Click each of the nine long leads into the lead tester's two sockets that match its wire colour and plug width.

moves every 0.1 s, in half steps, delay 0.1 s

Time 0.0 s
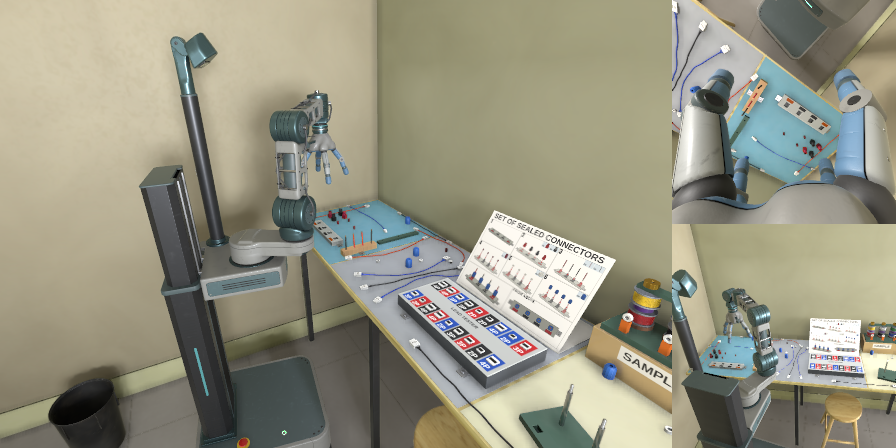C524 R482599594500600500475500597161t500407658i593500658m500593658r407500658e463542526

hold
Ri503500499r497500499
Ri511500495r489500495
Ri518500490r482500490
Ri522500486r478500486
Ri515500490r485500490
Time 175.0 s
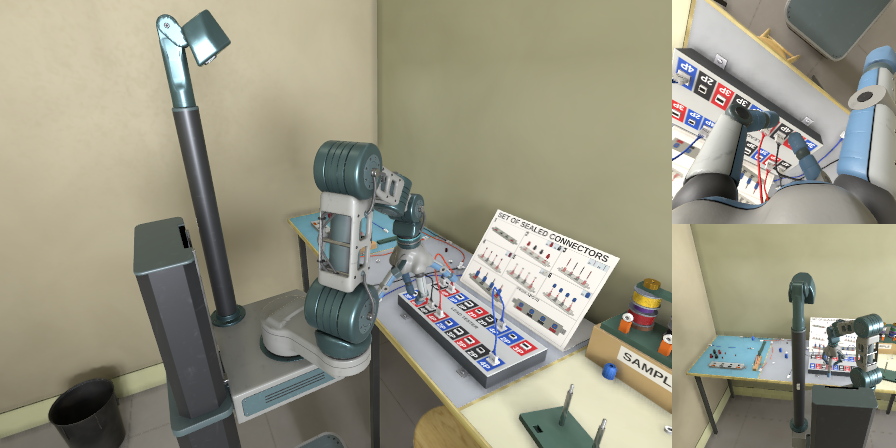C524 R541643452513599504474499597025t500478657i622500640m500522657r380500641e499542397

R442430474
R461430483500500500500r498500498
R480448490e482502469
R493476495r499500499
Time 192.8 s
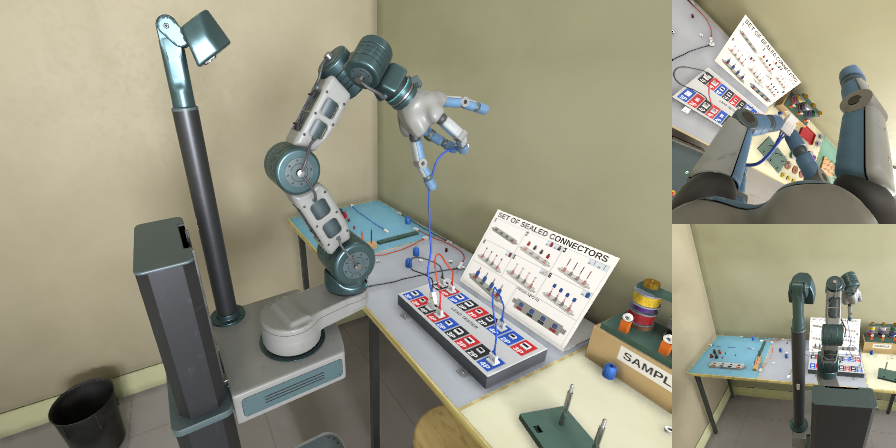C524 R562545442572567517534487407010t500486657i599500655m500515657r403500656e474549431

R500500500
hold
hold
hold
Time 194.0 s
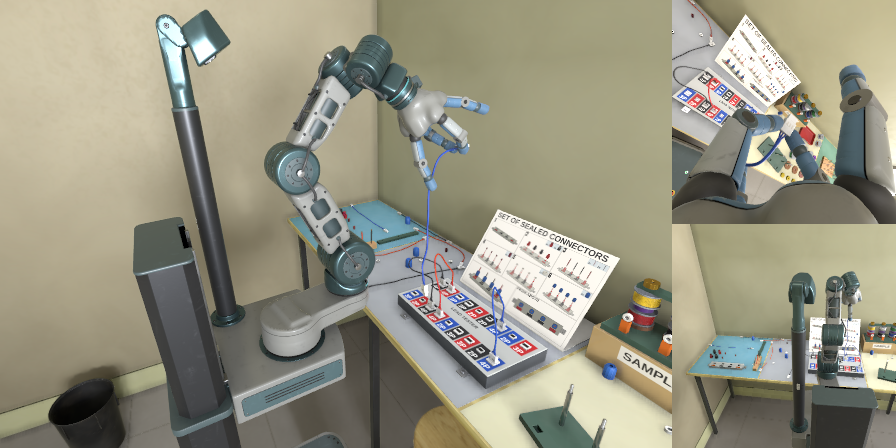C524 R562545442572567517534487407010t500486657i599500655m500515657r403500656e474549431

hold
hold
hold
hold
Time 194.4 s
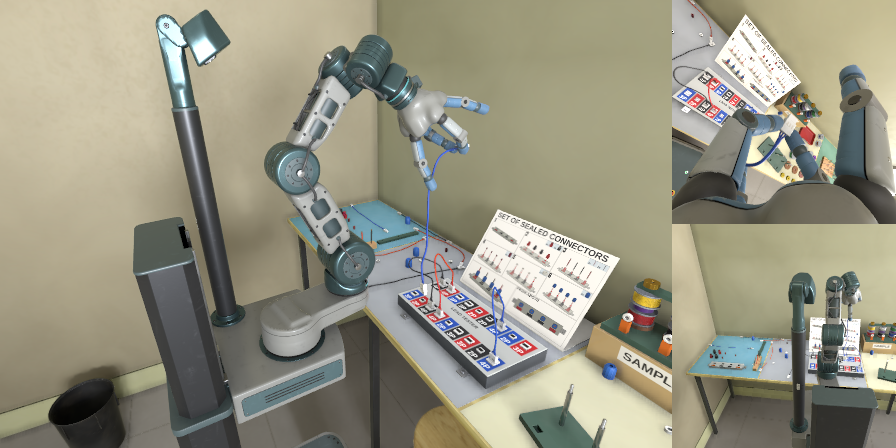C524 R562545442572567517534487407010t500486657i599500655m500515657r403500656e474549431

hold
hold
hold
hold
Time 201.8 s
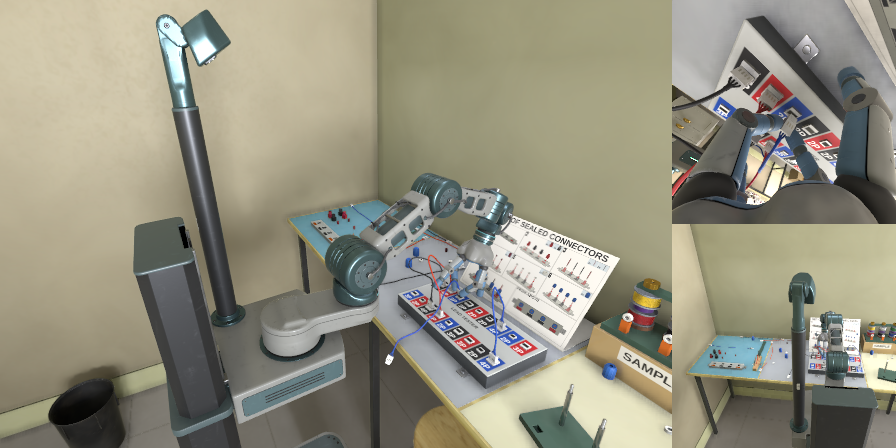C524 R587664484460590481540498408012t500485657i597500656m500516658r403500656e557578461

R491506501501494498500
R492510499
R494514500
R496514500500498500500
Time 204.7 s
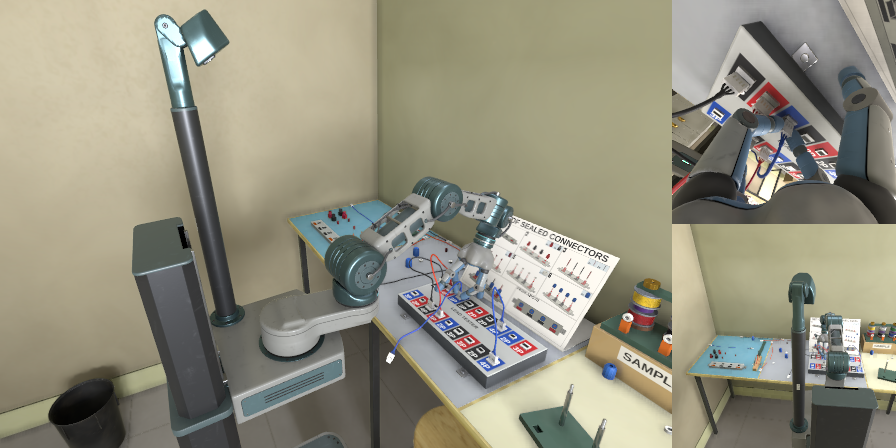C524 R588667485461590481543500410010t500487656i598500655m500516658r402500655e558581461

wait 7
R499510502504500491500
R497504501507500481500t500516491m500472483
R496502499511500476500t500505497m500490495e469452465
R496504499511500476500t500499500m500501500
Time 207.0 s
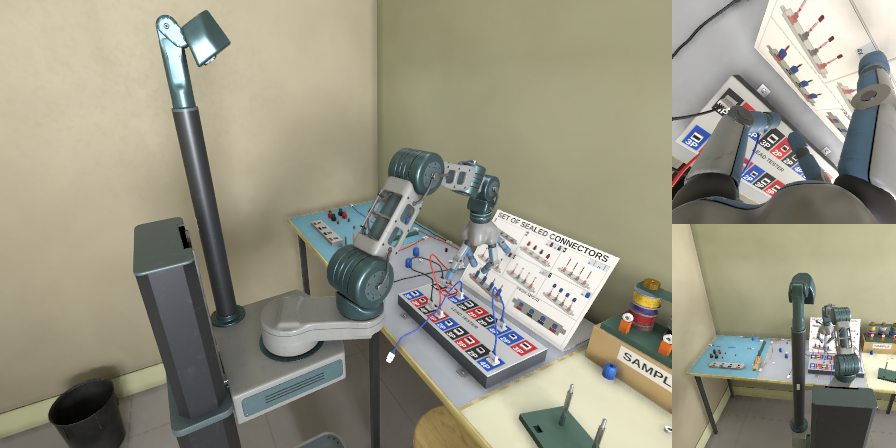C524 R606644492515599507543500410021t500480657i619500642m500520657r381500642e541558447

R544422519508500486500i504500496r496500497
R531422514501500496500
R518428509496500505500i502500499r499500499
R508442507495500509500
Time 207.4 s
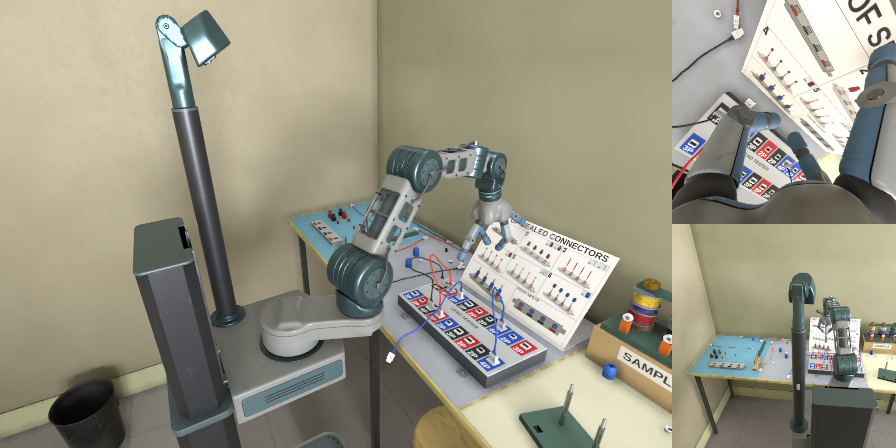C524 R613627495519598509543500410021t500480657i624500638m500520657r377500639e541558449

R504466501497500507500
hold
R501500498
hold
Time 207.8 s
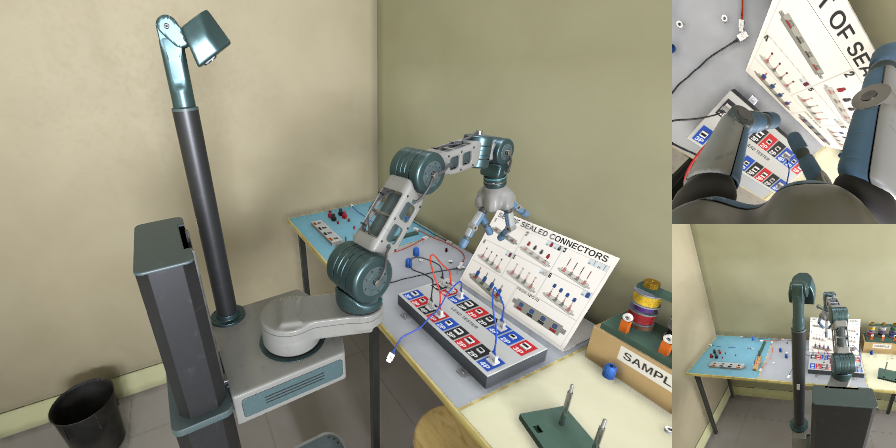C524 R613623495516598508543500410021t500480657i624500638m500520657r376500638e543559450

hold
R491500495497490501500t500498500m500502500
R483500489497476503500
R471498480496462505500
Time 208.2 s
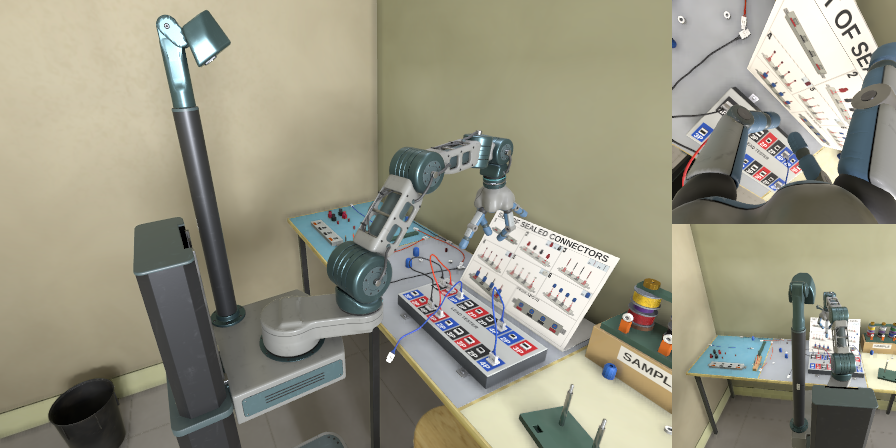C524 R611623495514599508550500413024t500479657i624500638m500522657r376500638e542558449

R463498473496452505500e491486462
R452496469492438505500e486486458
R441496463489426507500e478480462
R436496461487420506500
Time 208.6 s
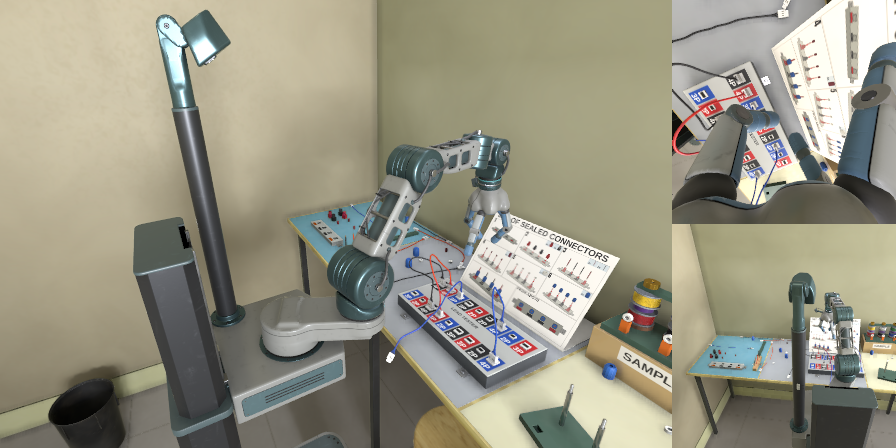C524 R601622488508599507582498443025t500478657i624500638m500522657r376500638e538554441

R434496460487418506500
R432496459486416503500
R432496459485416501500
R432496459484416498500
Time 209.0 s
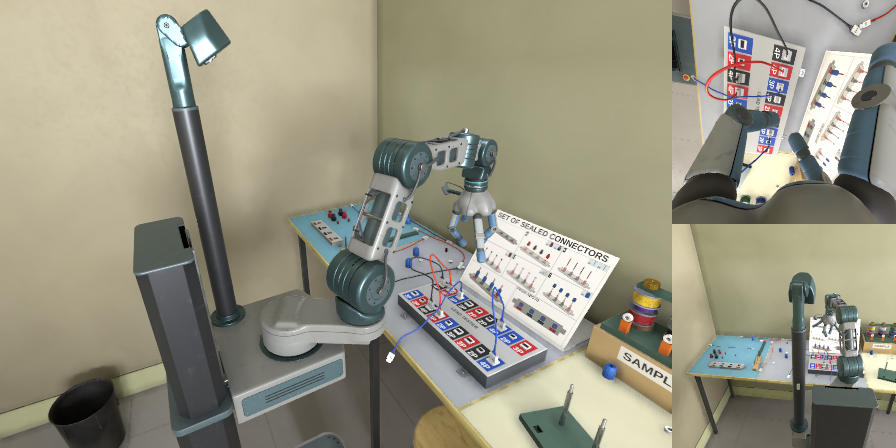C524 R587622479504600500600496501025t500478657i624500638m500522657r376500638e529549434

R432498459484414496500
R430500458488414493500
R428500458488416491500
R429498456489416489500
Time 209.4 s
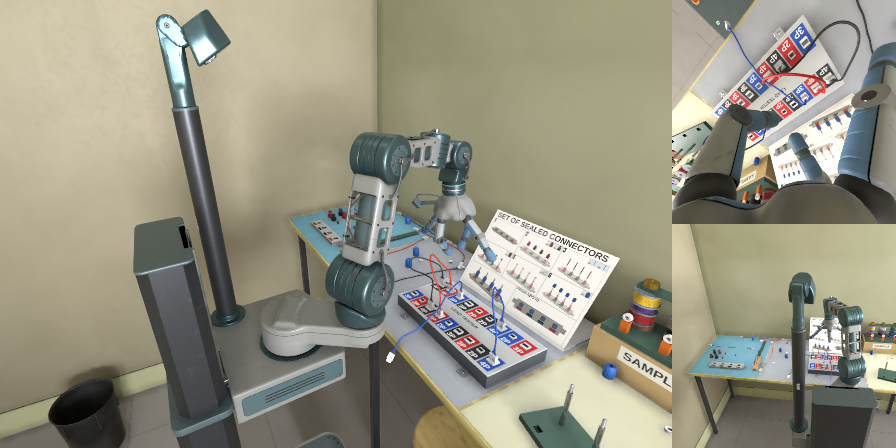C524 R572622471511599496580494560025t500478657i624500638m500522657r376500638e516544424

R431500457489414489500
R431500457492414488500
R431500457496416488500
R432500455498416489500
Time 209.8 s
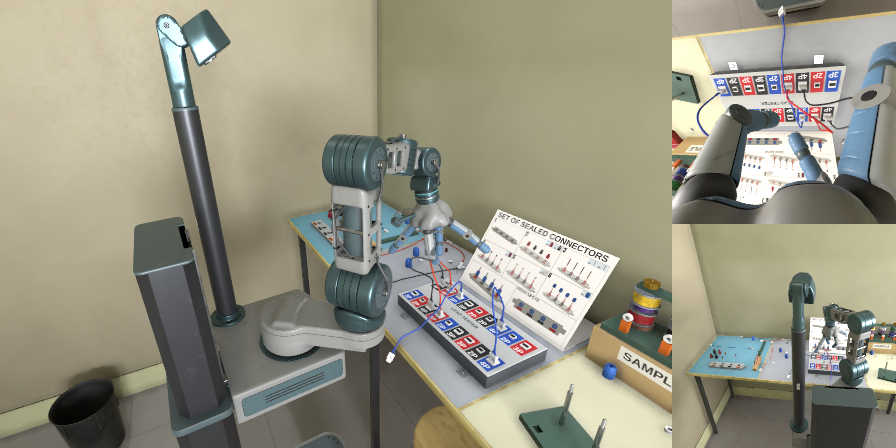C524 R558622462523597501528492596025t500478657i624500638m500522657r376500638e503542404

R432500453499416487500
R432500453501414487500
R432504455504414489500e447522381
R434522454505416491500e428510402
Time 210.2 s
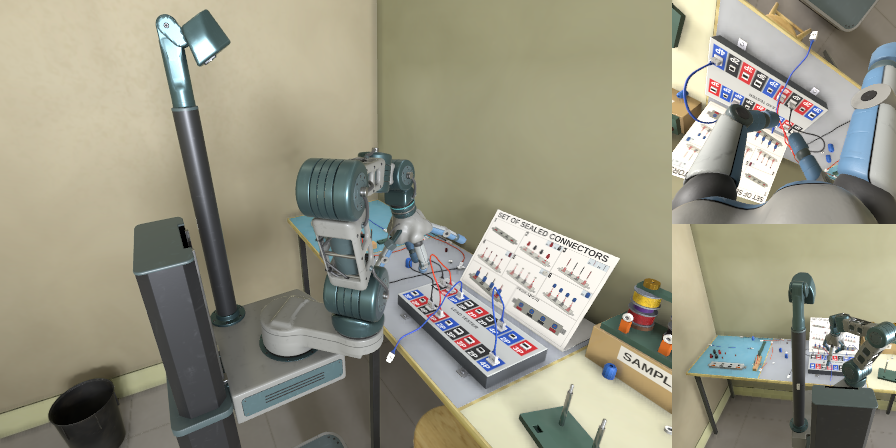C524 R544622453527594518465492593025t500478657i624500638m500522657r376500638e493547378

R436544454507420492500e411498441
R452578469506438496500e430482488
R468610482505460498500e469468542
R482628491504476501500e509468576
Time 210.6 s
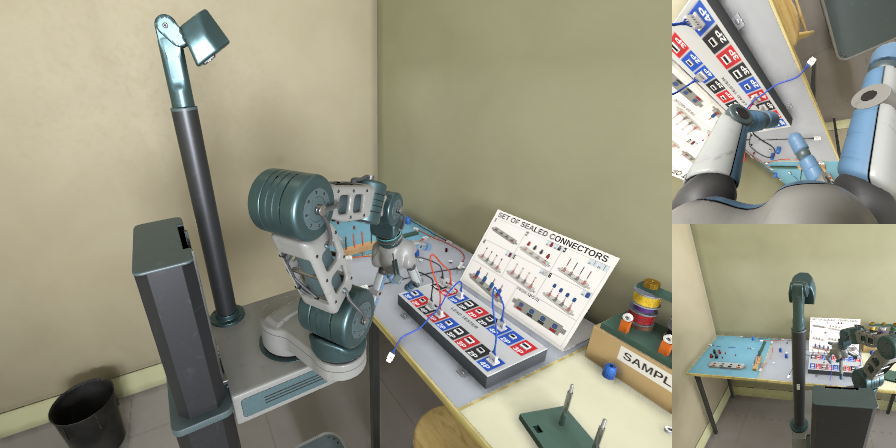C524 R533637446521592532427493568025t500478657i624500638m500522657r376500638e481544374

R486630492504484501500e539484590
R492620493504490501500e556504583
R494608493504492501500e560520574
R496590494502494501500e553530559
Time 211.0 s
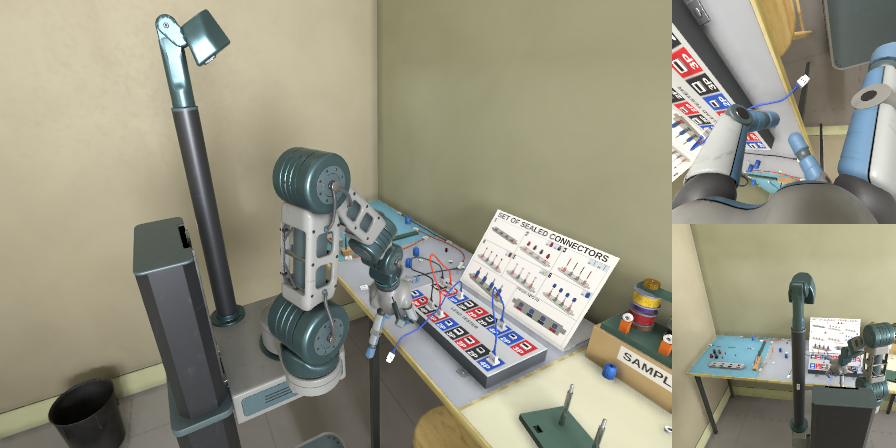C524 R531662445517592536420491560025t500478657i624500638m500522657r376500638e491544391

R495572496503494499500e541534543
R499550497e528528528
R499530497500498500500e518516515
R501514498e508510507
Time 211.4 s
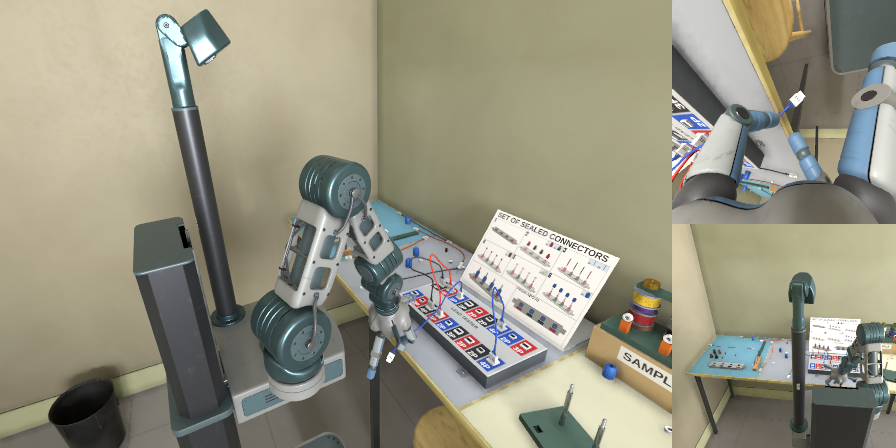C524 R530674444516591537418491557025t500478657i624500638m500522657r376500638e497549398

hold
hold
hold
hold
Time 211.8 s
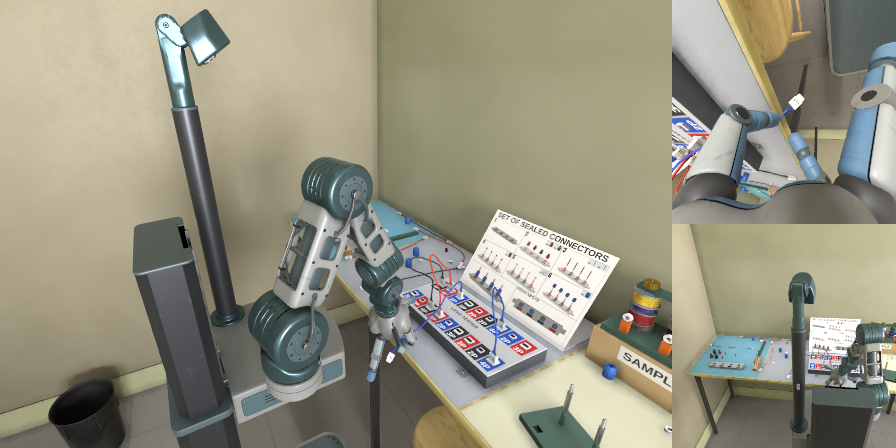C524 R530674444516591537418491557025t500478657i624500638m500522657r376500638e497550398

R500510500502502501500
R497520501
R497528501504502501500e514520509
R497534501506502500500e514530509
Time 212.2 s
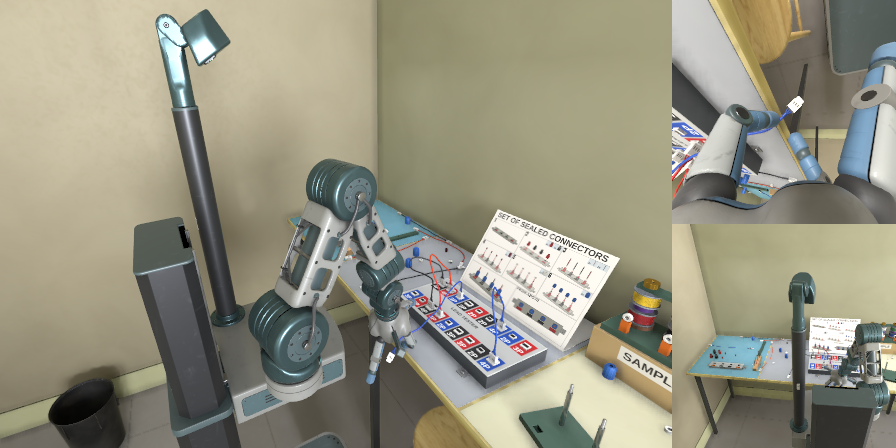C524 R530678444516591538419490558025t500478657i624500638m500522657r376500638e500552400

R498536499e523528513
R497536501504502500500
R499532502
R496526499
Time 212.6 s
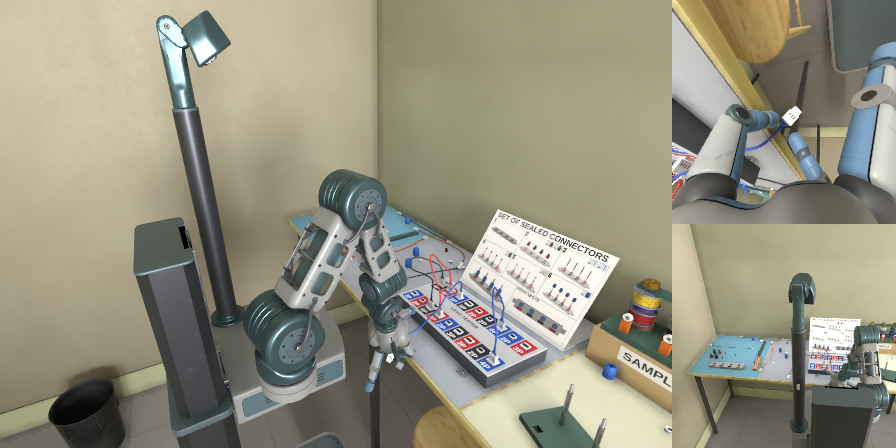C524 R529685444516590541420488558024t500479657i624500638m500522657r376500638e505558403

R497520501t500499501
R499514502
R500506500
R500502500
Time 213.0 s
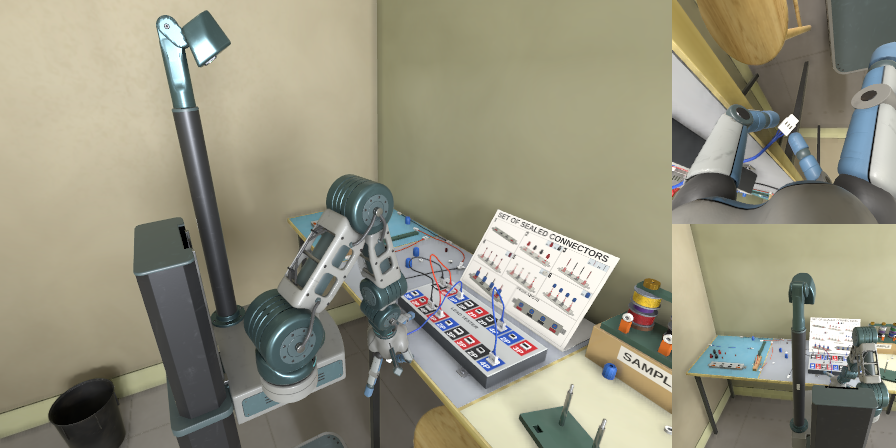C524 R529688444517590541420488558025t500478658i624500638m500522657r376500638e507560404

hold
Rt500506500m500496500
hold
Rt500506499m500496500
Rt500506499m500495500
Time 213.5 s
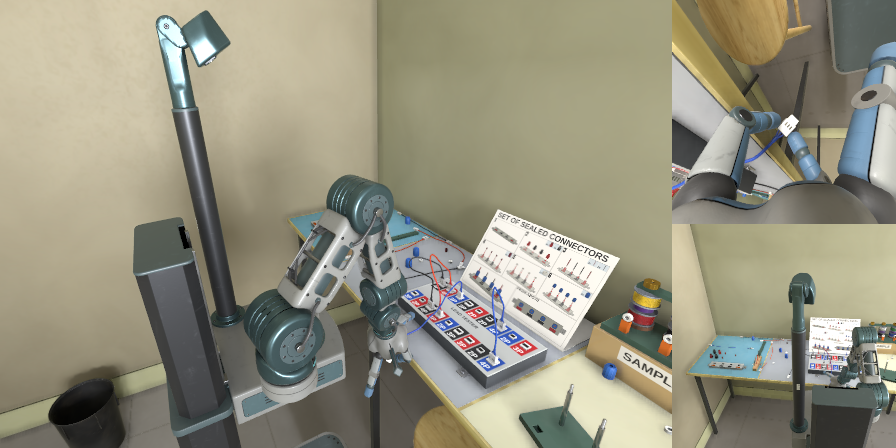C524 R529688444517590541420488558017t500483658i624500638m500519657r376500638e507560404

Rt500503500m500495500
Rt500502499m500496498r501500501
Rt500504497i497500503m500491495r502500502
Rt500507495i493500506m500487492r506500505
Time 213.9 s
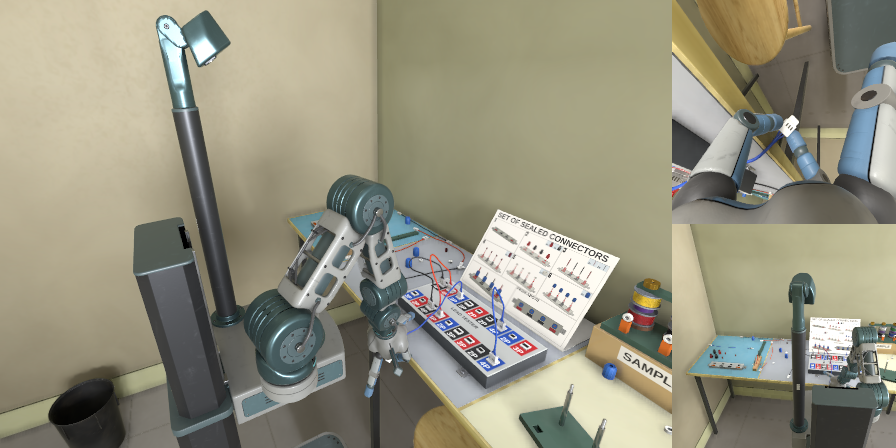C524 R529688444517590541420488558014t500485658i624500638m500518658r377500638e507560404

Rt500507496i493500506m500488493r507500505
Rt500508497i493500506m500488494r507500505
Ri493500505r507500505
Ri493500505r506500504
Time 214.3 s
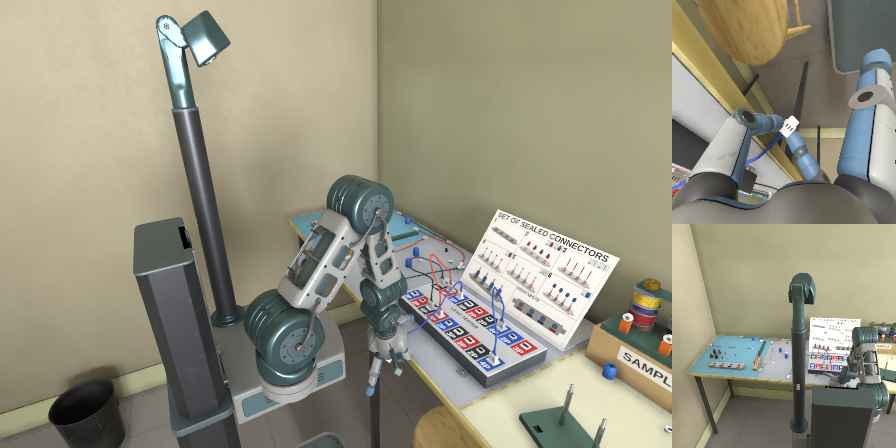C524 R529688444517590541420488558012t500486657i616500645m500517657r384500644e507560404

Ri493500505r506500504
Ri493500505r506500504
R500492500t500506497i493500504m500489495
R500480500t500505497i497500502m500490495r504500503
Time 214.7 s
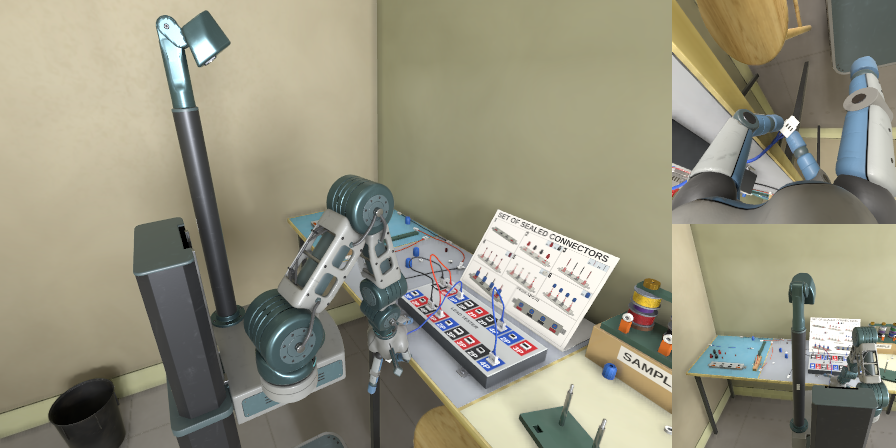C524 R529688444517590541420488558012t500486657i608500651m500517657r391500649e507560404

R500462500t500505498m500491496r504500503
R500442500t500504498i498500501m500492496r504500503
R504420501500502500500i500500499r505500503
R509400504497502501500i501500499r505500503
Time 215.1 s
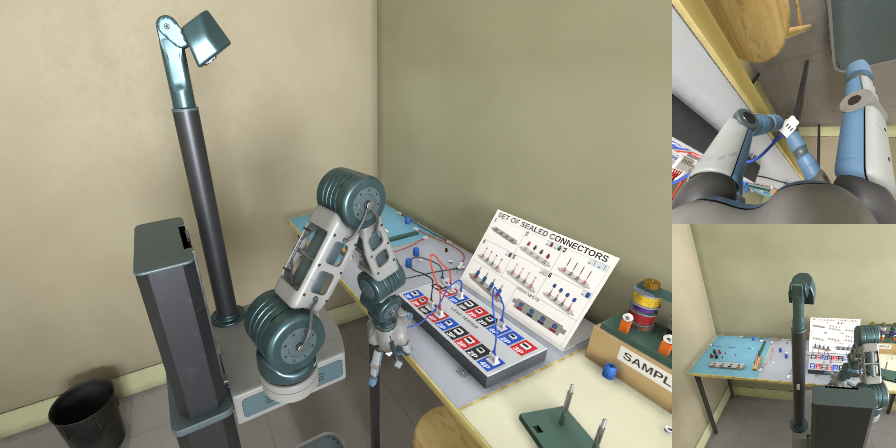C524 R529679444517590541420488558013t500486657i605500653m500518657r395500652e498552398

R524392509492506503500t500504498i499500500r503500502e422456451
R543394516485512505500i497500502r501500500e444472468
R558400522479516505500i497500501r499500499
R569406526476518506500m500493497r498500499
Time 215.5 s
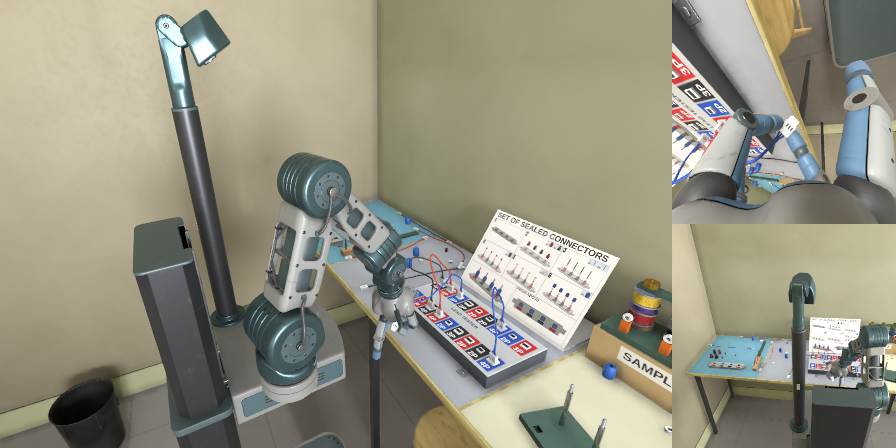C524 R535656446517593533424491564013t500486657i604500653m500518657r399500654e487545391

R565412538476520506500i500500499
R550422560478526507500
R521442585485530507500
R489470603492530503500
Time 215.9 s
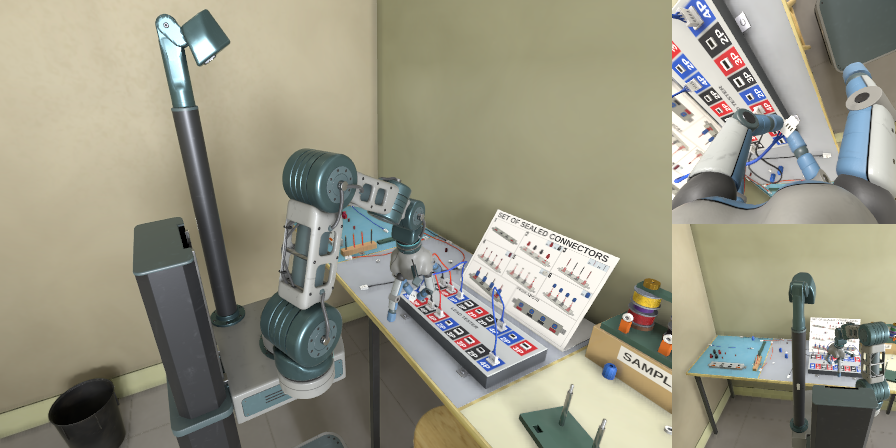C524 R547639455516597516436498577013t500486657i603500652m500518657r397500653e495545397

R466492611498530499500e538506568
R457502612501530496500i501500500r499500499e536504574
R460528594504524491500e525502569
R460566560510518480500e510502559
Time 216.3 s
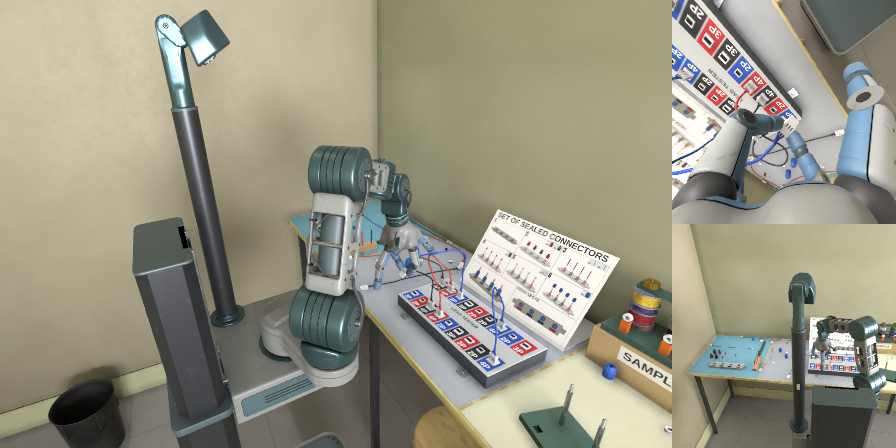C524 R540637478519598511454500589013t500486657i604500652m500518657r397500653e502546412

R476594529513510473500e504504557
R503604516513502471500e502512567
R536590518510500478500e513518573
R567560527507498488500e528522566
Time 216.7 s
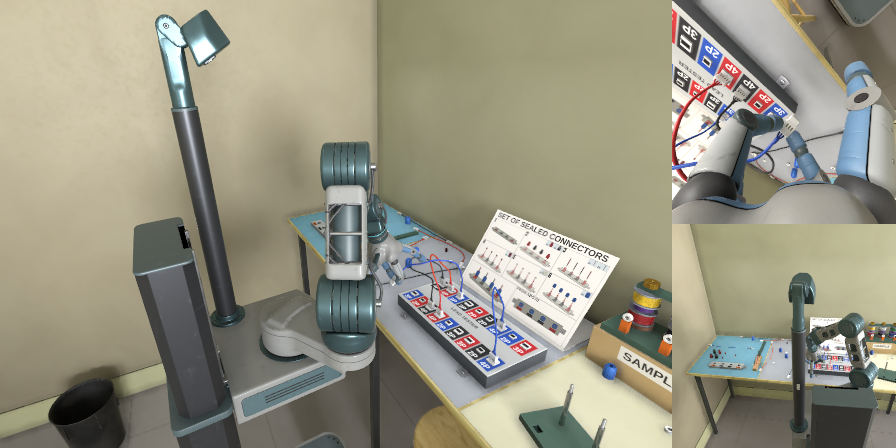C524 R538656485537591516460500592013t500486657i604500652m500518657r396500652e503549426

R580532532505498493500
R572518530505500493500
R552510522503500493500
R534506513
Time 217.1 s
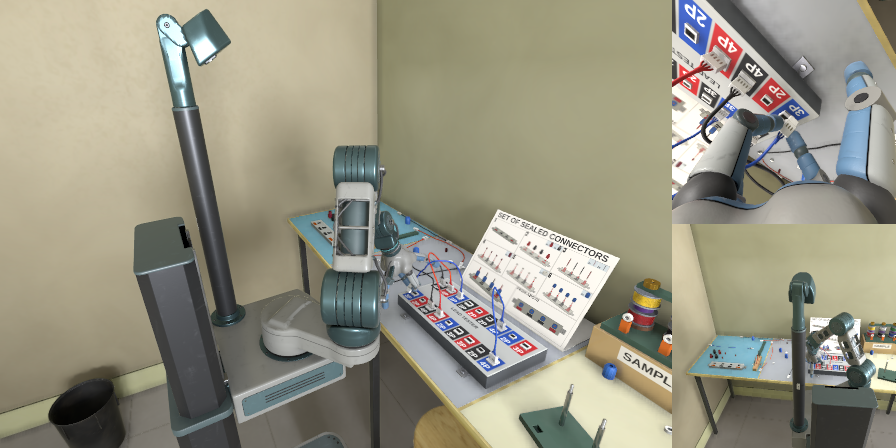C524 R553663491543588519460500592013t500486657i604500652m500518657r396500652e509553435

R519502505501500496500
hold
R502500501
hold
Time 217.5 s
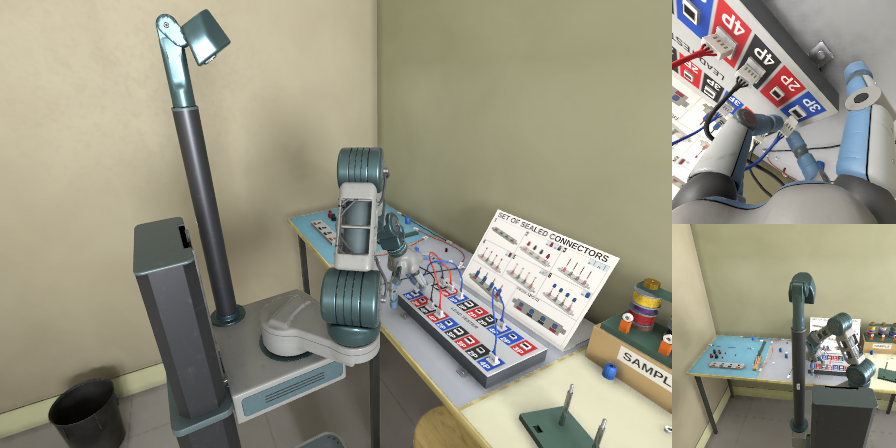C524 R557663493545587519460500592013t500486657i604500652m500518657r396500652e510553436

hold
hold
R498502499494500500500
R496504500488502498500
R493504502486504497500
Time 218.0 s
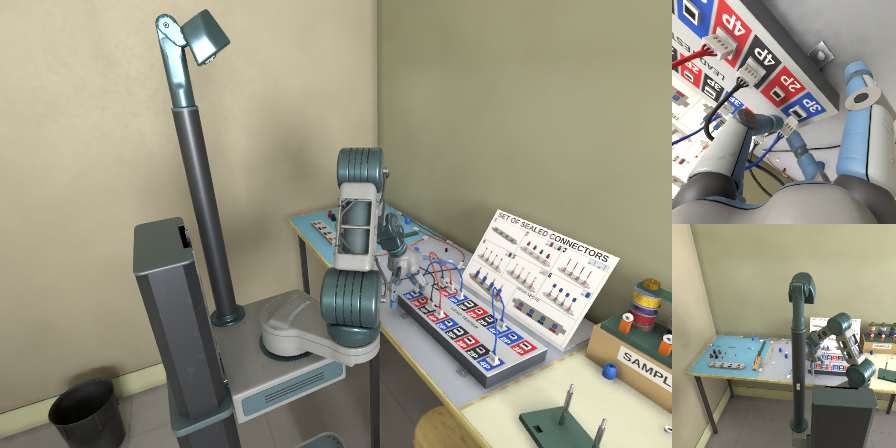C524 R557664492545588517460503592013t500486657i604500652m500518657r396500652e510554438

R494504500489504496500
R498508499493502497500
R500512500
R496508499501500503500
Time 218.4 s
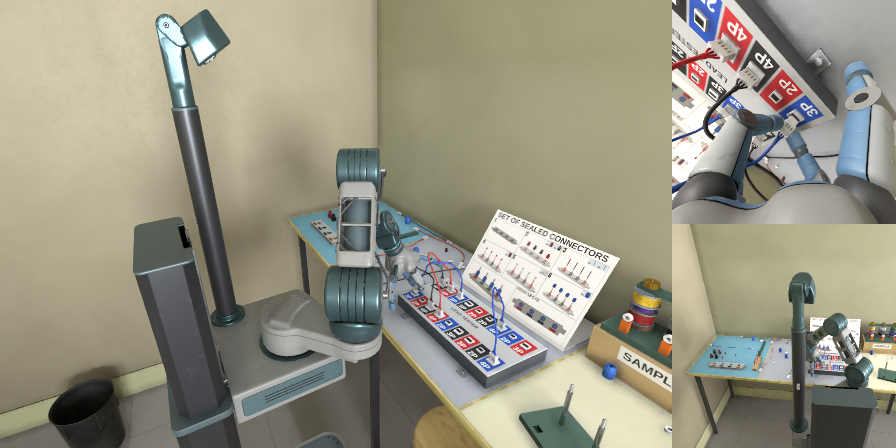C524 R556665492547588510462510592013t500486657i604500652m500518657r396500652e510555442

R493502495505500504500
R489500494505500504500
R489502494505500504500
R491502495505500504500
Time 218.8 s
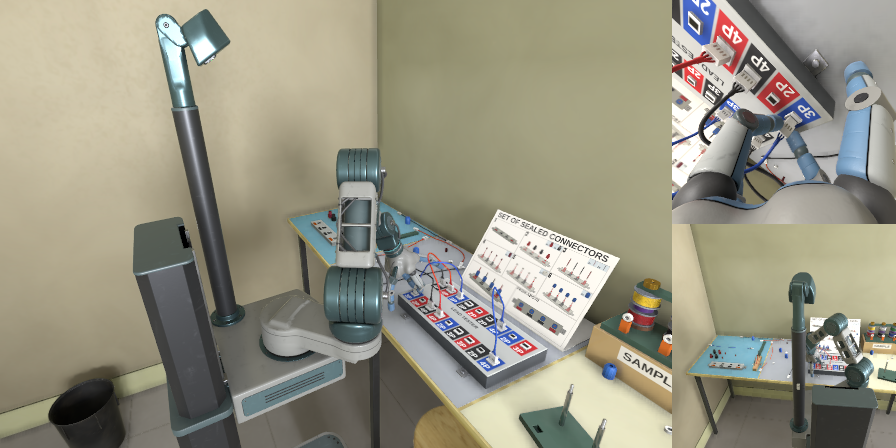C524 R554665492545588512462507592013t500486657i604500652m500518657r396500652e509554440

R491500495505500504500
hold
hold
hold
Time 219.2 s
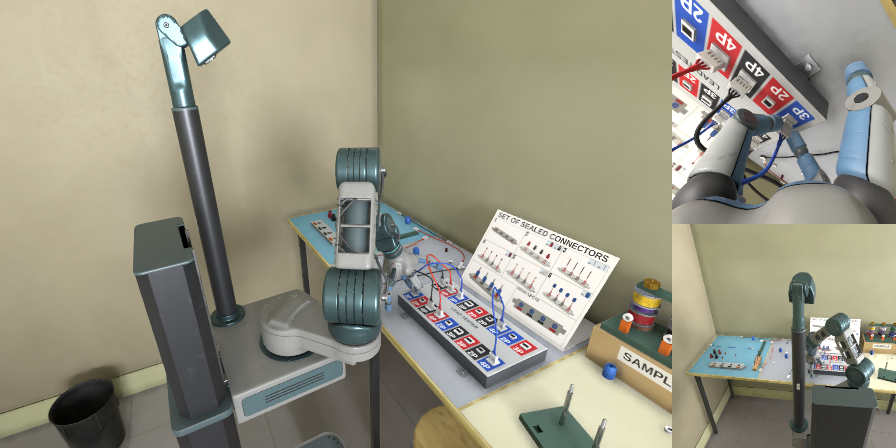C524 R553665491544589515462503593013t500486657i604500652m500518657r396500652e509554438

Rt500506497i502500499m500490495r498500499
R501504498t500513493i503500499m500480489r497500499
R501508498t500520488i501500500m500469480r499500500
R503514499t500521486i496500502m500467477r504500502
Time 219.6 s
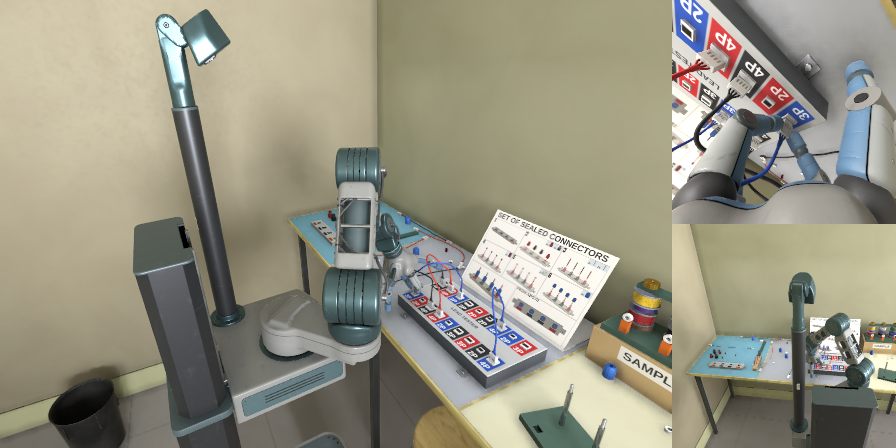C524 R553666491544589515462503593011t500487656i606500651m500517657r394500651e509554439

R502518501r505500503
R502522501t500520488i495500502r505500503
Ri495500502r505500502
Rm500468478
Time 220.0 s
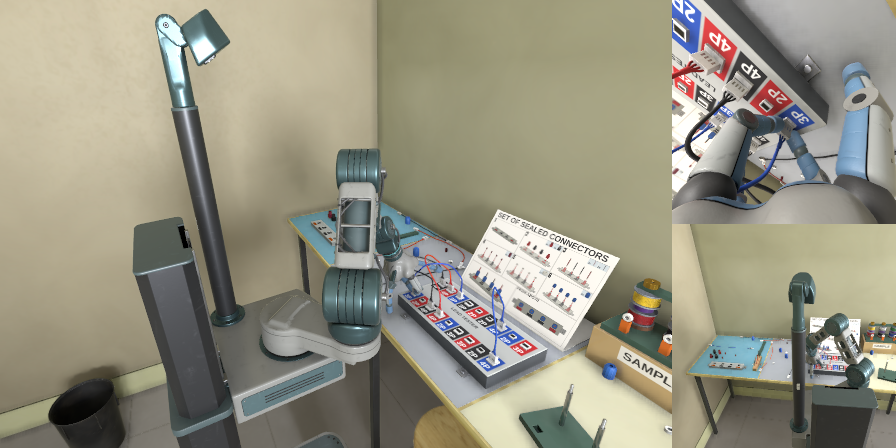C524 R553668491544589515462503593010t500487656i601500654m500516656r399500654e510555440

R501514498
hold
hold
R499506497
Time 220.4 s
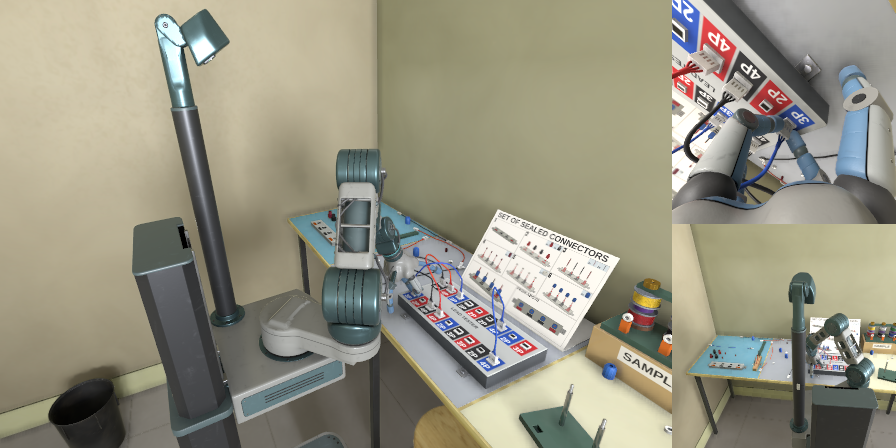C524 R553668491544588515462503593010t500487656i598500655m500516656r402500655e510555440

R499500497t500516491m500475485r501500501
Rt500505497m500491496r500500501
Rt500499500m500501500r500500499
Rt500497500m500503500r500500499
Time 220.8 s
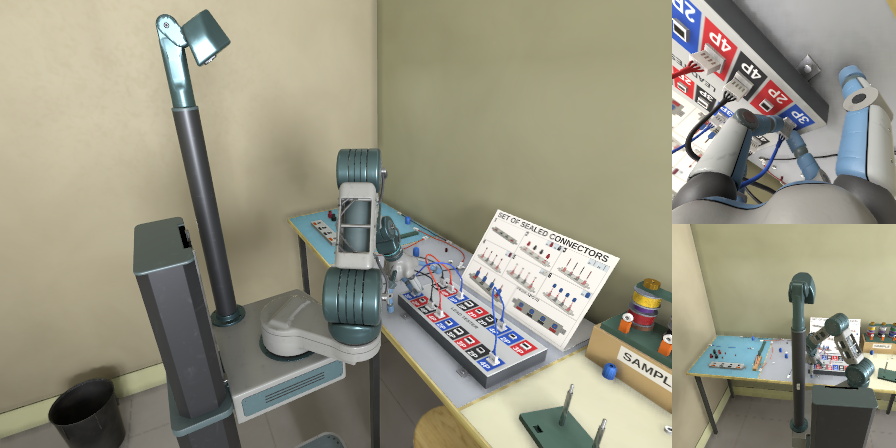C524 R553668491544589515462503593012t500486656i598500655m500517657r402500656e510555440

hold
R500500500m500501499
Rt500498500i502500499r498500499
hold
R499496502499500502500r498500500
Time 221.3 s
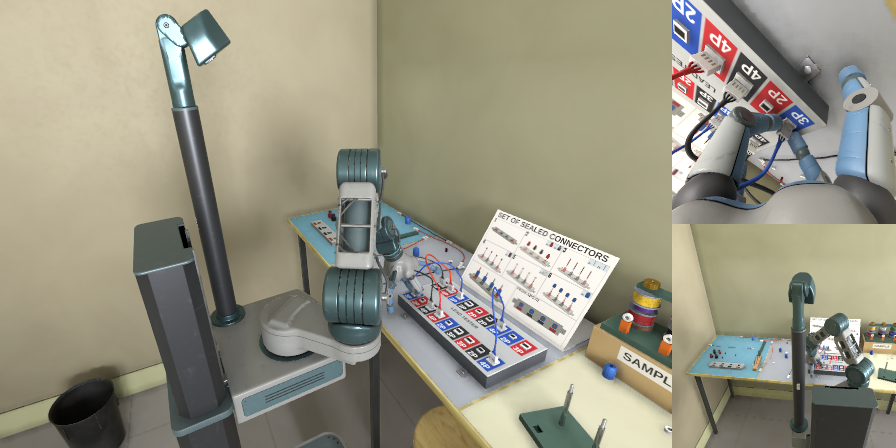C524 R553668491543589515462503593018t500483656i599500655m500520656r402500654e510555440

R497492501498500506500
R494486500498498512500t500499500i506500497r494500497
R491478496495498518500t500498501i512500493m500500501r486500492
R488468493493498523500t500497501i518500489m500501501r482500489
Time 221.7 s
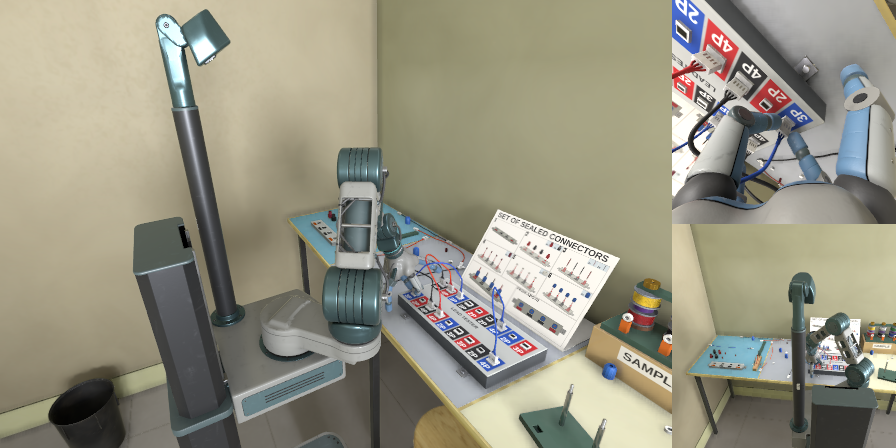C524 R552666491538591513461502592019t500482656i602500653m500520656r397500653e511553437

R478458490490500532500i516500490r484500489
R465448485488500536500t500498501i512500491r489500491
R443440474491498531500i507500494
R424438465491498522500i504500496r496500496
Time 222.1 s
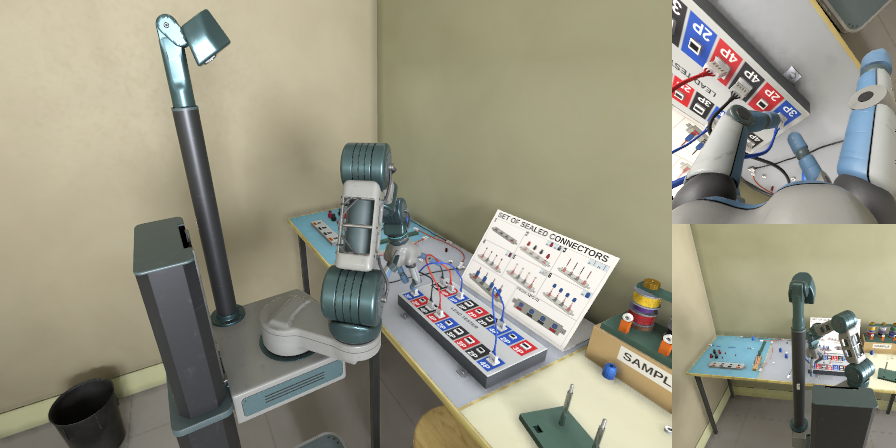C524 R546656488517598507461500592023t500479657i621500641m500521657r379500641e512548428

R411440458
R409444459
R420440463501502498500
R437432470
